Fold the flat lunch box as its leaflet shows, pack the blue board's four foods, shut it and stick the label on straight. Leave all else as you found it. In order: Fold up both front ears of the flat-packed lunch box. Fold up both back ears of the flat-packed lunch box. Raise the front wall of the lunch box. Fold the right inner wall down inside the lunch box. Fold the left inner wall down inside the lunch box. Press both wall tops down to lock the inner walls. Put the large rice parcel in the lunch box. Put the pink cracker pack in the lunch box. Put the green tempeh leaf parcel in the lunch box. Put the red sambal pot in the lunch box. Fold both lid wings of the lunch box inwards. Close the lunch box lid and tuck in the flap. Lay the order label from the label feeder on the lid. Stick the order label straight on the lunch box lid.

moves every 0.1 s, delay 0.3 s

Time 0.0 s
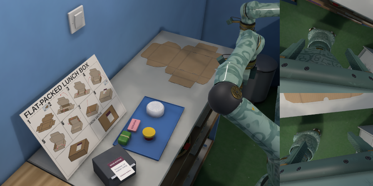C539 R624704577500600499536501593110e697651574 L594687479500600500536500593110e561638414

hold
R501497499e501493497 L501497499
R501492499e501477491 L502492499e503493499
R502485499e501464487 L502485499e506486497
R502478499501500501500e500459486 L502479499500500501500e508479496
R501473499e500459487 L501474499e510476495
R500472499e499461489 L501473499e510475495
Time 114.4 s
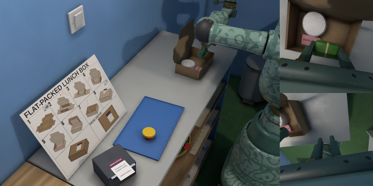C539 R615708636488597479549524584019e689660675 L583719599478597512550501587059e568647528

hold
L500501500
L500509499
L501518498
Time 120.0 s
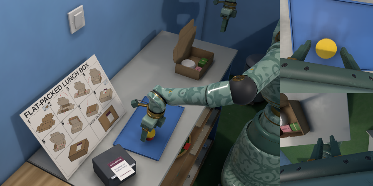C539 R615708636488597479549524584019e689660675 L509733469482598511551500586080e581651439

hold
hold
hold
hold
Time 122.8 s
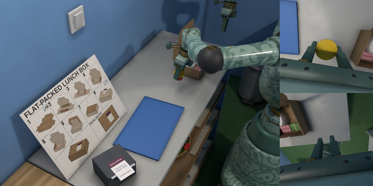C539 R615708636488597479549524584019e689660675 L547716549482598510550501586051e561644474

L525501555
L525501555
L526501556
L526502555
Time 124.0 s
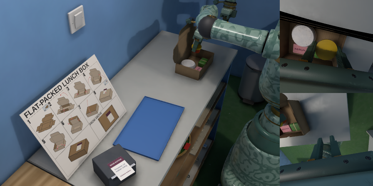C539 R615708636488597479549524584019e689660675 L575718610483598510550500586051e572647536

L496519502
L496523502
L496523502
L497523501
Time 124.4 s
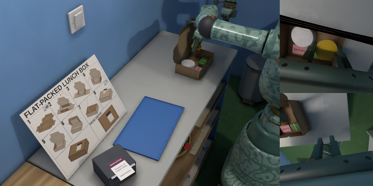C539 R615708636488597479549524584019e689660675 L574720611482598510551501586051e572650536

L498522501
L499518501
L500513500501499500510
L500506500501499500507
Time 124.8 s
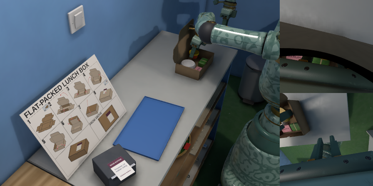C539 R615708636488597479549524584019e689660675 L573729612482598510550501586051e573655537

L500502499
hold
hold
hold
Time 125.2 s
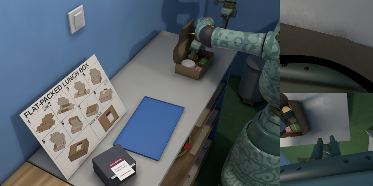C539 R615708636488597479549524584019e689660675 L572735612482598510550500587058e574659538

L504477497
L507455493500501500500e490467491
L504449485501507501500
R499498500500498501505 L498457475501514501495
R488495500500487506500 L491466464502521501500
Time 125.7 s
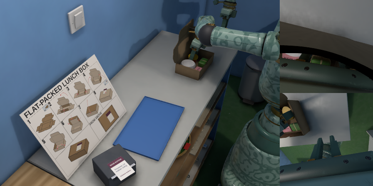C539 R615708636488597479549524584019e689660675 L573729611482598511550500587058e573657537

R477491501501475510505 L485471456502527502496
R471489501501469513500 L482473451502531502500
R471489501501468513505 L483475451502531502496
R471489501501468513500 L482476453503531502500
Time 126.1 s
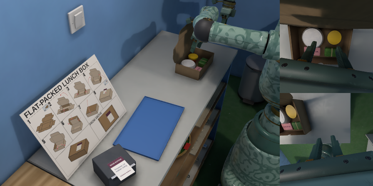C539 R612707637486596477537527589029e689660675 L572712599483597518568499573049e566645524

R471488502501469513504 L480478458504531502500
R470489502501469514500 L475483467506532501500
R471490501501468514500 L472489477508532500500
R473493501501469516500 L468492483510531499500
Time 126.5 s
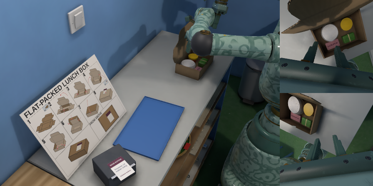C539 R600702637480593470488528595038e681663673 L564702580489595529593500536045e559643496

R476496500500470518500 L467494487511531499497
R479500499500472519500 L468496493512531498497
R481502499500473519503 L471499499512530498500
R485502499500478517500 L477503505511524497500
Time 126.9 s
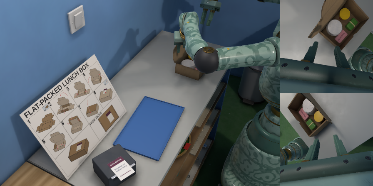C539 R587699638476588459438519576038e670668669 L550697570508590543599499486042e561650475

R489502500500484512500 L485505509509516497500
R495501500500491507500 L493504507506509499500
L498501502502503500500
hold
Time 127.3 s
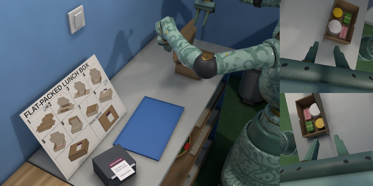C539 R580700637472582450415503553041e667672666 L541698570526583550589499454042e561656478

hold
hold
hold
R496510493500501500500 L503507504
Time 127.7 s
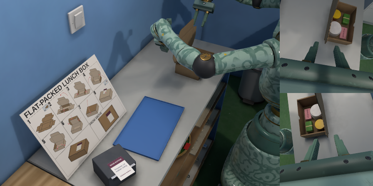C539 R579700637471581448413500549041e666674665 L539698572529581551587500450042e561658482

R493521488500502500500e495516491 L506514509
R493523487 L507518512
R495515491501501500460 L507516511
R498507495 L506513509500501501500
R500502497500502500500 L505509506500501500460
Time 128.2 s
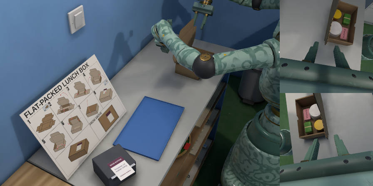C539 R578704635471581449413500550041e665677663 L540701573529581551587500450042e561659483

R503500497500510500500 L503505503500500500460
R505500495500520500500 L501501501500498500476
R508501492500531500500 L504500498500490500500
R509501490500539500500 L507500497500480500500
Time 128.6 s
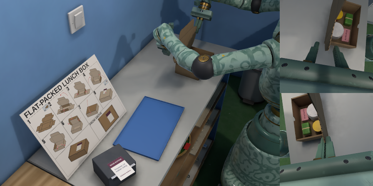C539 R577709632469581450415500553001e666680662 L543707578530581551586500449008e561663486

R509502487500543501500e520509501 L510500496499469501500e503491471
R508502485501544502500e507512495 L512501497499461500500
R505503485501542502500 L514501498500459500500
R502503485500541502500 L515501499500460501500
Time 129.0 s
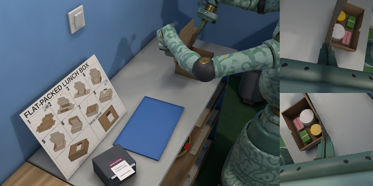C539 R580708629449581470449500586001e676683664 L544707577518581556595501468001e562661478

R499504487500539503500 L515501502500460501500e500509508
R497504488501538504500 L514501505500458500500e499523523
R495505489501536506500 L512502508502458500500e498525536
R493507492502532509500 L509502510503459501500e498519546
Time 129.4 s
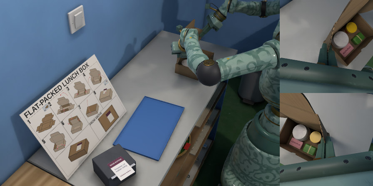C539 R582708623439579502501499600001e673687661 L550707576487580559598502518001e563659472

R494509495505523513500 L508503511505463503500e500515548
R496512498508514517500 L506504511506468505500
R497516500511506519500 L504506509508477507500
R496519502513501520500e512500510 L501507507510486511500
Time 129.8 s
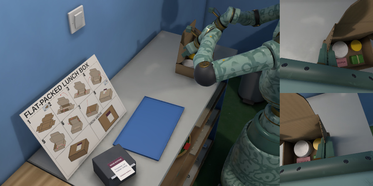C539 R580709618442572537555501583001e660697645 L555708579449575541564502577001e563669490

R496520504514497518500e511495514 L500509504511495515500
R496521505514496515500e509494512 L499511502511500518500
R497520505513496512500e505496507 L498511501510503519500
R498517505511496508500 L497510501509504519500
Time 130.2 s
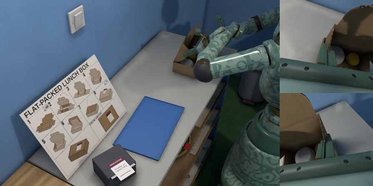C539 R579712618429549551561507579001e663699645 L556710582429562532539497592001e565676498

R498513504507497503500 L497509502507505517500
L497507502504505514500e501502501
L498503501503504510500e500499502
hold
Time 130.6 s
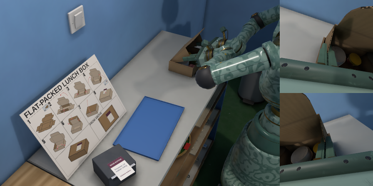C539 R578718619417521552554506584001e666697649 L555716582416535542542494590001e568683497

hold
R500501500500500497515
hold
hold
